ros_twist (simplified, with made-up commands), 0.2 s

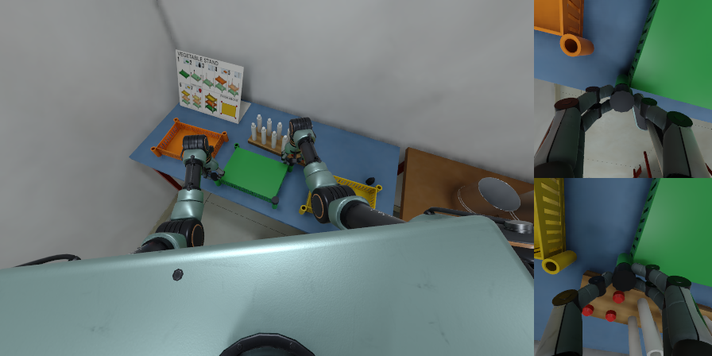R 564 -179 90, 0 0 -100, 19 98 0, 23, tips 0 -21 144, 12 19 146, -12 20 146. L 523 197 90, 0 0 -100, -27 -96 0, 24, tips 0 21 145, 12 -20 147, -12 -19 147. Base. Camera 117 -7 827, 45 -5 -89, -11 -99 0

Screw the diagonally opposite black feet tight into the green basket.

right_twist: {linear: {x: -0.004, y: 0.001, z: -0.001}, angular: {x: 0.00, y: 0.00, z: -2.08}}
right_gripper: {position: 0.009}
right_thumb: {thumb_x: 0.000, thumb_y: 0.000, thumb_z: 0.000}
right_index: {index_x: 0.000, index_y: 0.000, index_z: 0.000}
right_middle: {middle_x: 0.000, middle_y: 0.000, middle_z: 0.000}
left_twist: {linear: {x: -0.004, y: 0.002, z: -0.001}, angular: {x: 0.00, y: 0.00, z: -2.04}}
left_gripper: {position: 0.009}
left_thumb: {thumb_x: 0.000, thumb_y: 0.000, thumb_z: 0.000}
left_index: {index_x: 0.000, index_y: 0.000, index_z: 0.000}
left_middle: {middle_x: 0.000, middle_y: 0.000, middle_z: 0.000}
cmd_vel: {linear: {x: 0.000, y: 0.000}, angular: {z: 0.00}}
